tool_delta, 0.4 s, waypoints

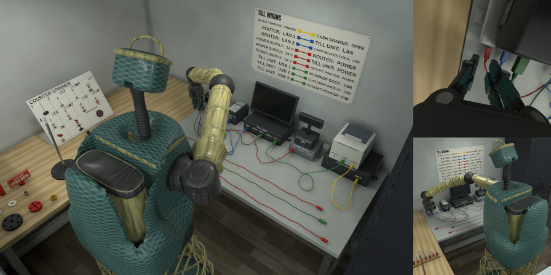R -81 1247 1755, 9 100 3, 77 -6 -64, 24. Base. Camera 1314, -2 65 76, 100 3 0

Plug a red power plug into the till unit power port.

R500501504500501500500 B500500500
